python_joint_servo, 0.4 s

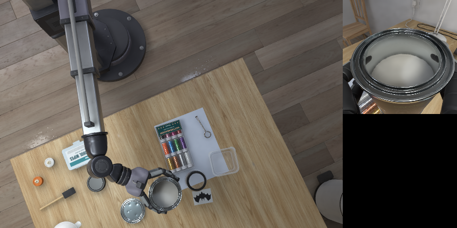R joints 104 152 175 64 -60 13, 16 -949 978, 64 -67 -38, -72 -70 1, 94, tips 18 -52 147, 18 58 148, -18 60 147, -18 -55 147. Torso joints 741. Camera 75 -877 2164, 5 14 -99, 91 -41 -1
arm.servo_j([1.811, 0.152, 0.175, 1.123, -1.052, 0.227])
arm.gripper.move(0.094)
arm.move_thumb(0.018, -0.052, 0.147)
arm.move_index(0.018, 0.058, 0.148)
arm.move_middle(-0.018, 0.060, 0.147)
arm.move_ring(-0.018, -0.055, 0.147)
torso.move(0.741)

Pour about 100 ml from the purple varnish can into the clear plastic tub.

arm.servo_j([1.752, 0.139, 0.162, 1.103, -0.986, 0.265])
arm.gripper.move(0.079)
arm.move_thumb(0.018, -0.026, 0.146)
arm.move_index(0.018, 0.017, 0.147)
arm.move_middle(-0.018, 0.013, 0.144)
arm.move_ring(-0.018, -0.008, 0.140)
